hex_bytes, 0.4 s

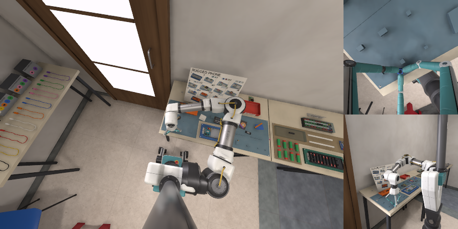R -6 965 225, 0 100 0, 23 0 -97, 11, tips 0 -11 167, 10 6 167, -11 6 167. Base. Camera 948, 0 93 36, 100 0 0

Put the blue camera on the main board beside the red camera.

8027F67CB800800800F45800800800800800800800800800800800800
